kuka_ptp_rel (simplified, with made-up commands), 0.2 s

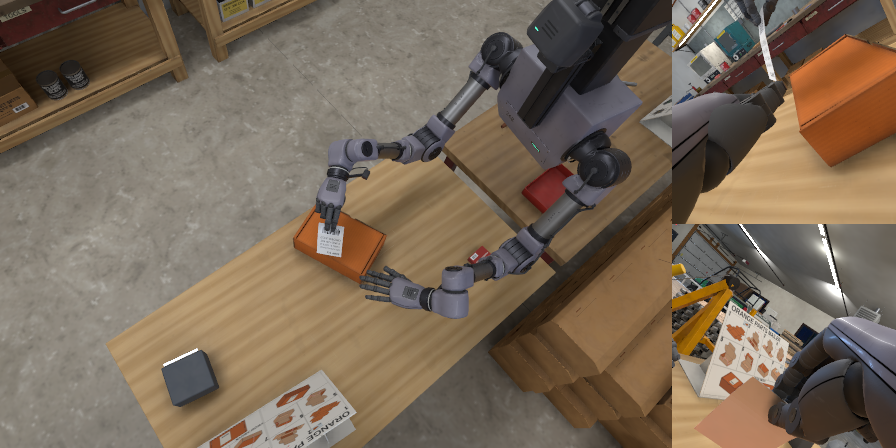R joints 38 -9 86 45 -66 -44, 695 -31 1027, 42 49 -76, 49 58 64, 0, tips 15 43 124, 21 54 124, 5 54 125, -12 43 56, -28 40 51. L joints 26 9 95 48 -82 -41, 604 197 908, 18 -23 -96, -61 74 -29, 29, tips 55 -104 74, 30 -141 100, 5 -153 102, -20 -144 97, -44 -120 88. Torso joints 433. Base. Camera 986 436 2190, -24 -36 -90, -89 46 5

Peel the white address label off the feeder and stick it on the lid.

R: GRIP(0.4)
L: PTP_REL {A1 0.01, A2 0.05, A3 -0.01, A4 0.04, A5 0.00, A6 0.00}
L: GRIP(28.7)
SET_base({forward -26.1, left 40.7, turn_left -4.68})
